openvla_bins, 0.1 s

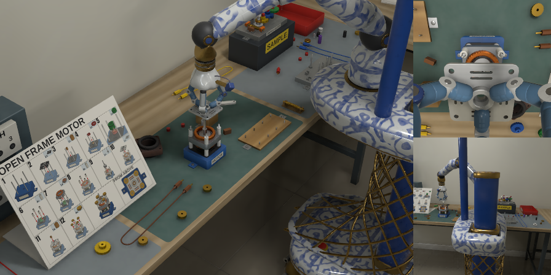R -4 -86 1859, 0 79 61, -93 23 -29, 22, tips 0 -20 132, 16 9 132, -16 9 132. Base. Camera 1257, 0 -79 -61

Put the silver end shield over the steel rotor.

127 136 134 128 128 127 12 128 128 128 128 128 128 128 128 128 128 128 128
